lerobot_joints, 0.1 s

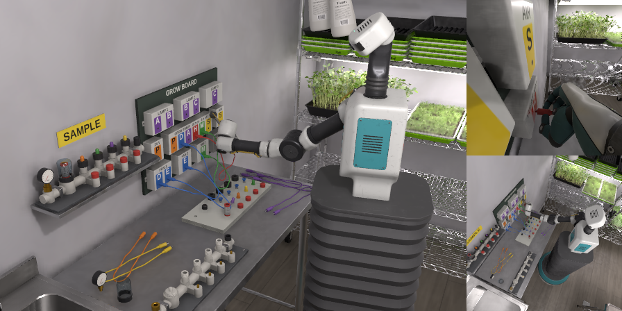R joints 44 14 42 -38 -71 128, 611 -514 107, 52 -26 -82, -44 -90 0, 0, tips 13 36 106, 19 56 108, 7 46 63, -11 43 55, -22 42 51. Torso joints 430. Base. Camera 24 1455 975, 24 -88 -40, -96 -26 0
{"j1.pos": 43.9, "j2.pos": 14.0, "j3.pos": 41.7, "j4.pos": -38.4, "j5.pos": -71.1, "j6.pos": 127.8, "grip.pos": 0, "thumb_x.pos": 13.4, "thumb_y.pos": 36.1, "thumb_z.pos": 105.6, "index_x.pos": 18.6, "index_y.pos": 56.1, "index_z.pos": 108.0, "middle_x.pos": 6.7, "middle_y.pos": 45.6, "middle_z.pos": 62.5, "ring_x.pos": -10.6, "ring_y.pos": 43.4, "ring_z.pos": 55.4, "little_x.pos": -22.2, "little_y.pos": 41.8, "little_z.pos": 50.8, "t1.pos": 429.8, "forward.pos": 0.0, "left.pos": 0.0, "turn_left.pos": 0.0}

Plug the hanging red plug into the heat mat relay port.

{"j1.pos": 46.7, "j2.pos": 13.8, "j3.pos": 37.2, "j4.pos": -39.5, "j5.pos": -68.9, "j6.pos": 129.0, "grip.pos": 0, "thumb_x.pos": 20.5, "thumb_y.pos": 59.5, "thumb_z.pos": 89.9, "index_x.pos": 23.6, "index_y.pos": 33.8, "index_z.pos": 90.7, "middle_x.pos": 6.7, "middle_y.pos": 45.6, "middle_z.pos": 62.6, "ring_x.pos": -9.9, "ring_y.pos": 43.5, "ring_z.pos": 55.8, "little_x.pos": -21.7, "little_y.pos": 41.8, "little_z.pos": 51.0, "t1.pos": 429.9, "forward.pos": -0.1, "left.pos": 0.1, "turn_left.pos": 0.0}
